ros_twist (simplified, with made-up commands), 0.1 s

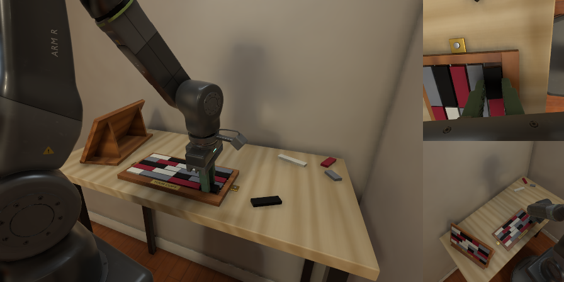R 382 -117 37, 16 2 -99, -98 -12 -16, 23. Base. Camera -20 -363 342, 80 47 -37, 51 -86 0

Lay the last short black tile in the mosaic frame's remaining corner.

twist: {linear: {x: 0.005, y: -0.007, z: -0.003}, angular: {x: 0.00, y: 0.00, z: 0.00}}
gripper: {position: 0.014}
cmd_vel: {linear: {x: 0.000, y: 0.000}, angular: {z: 0.00}}
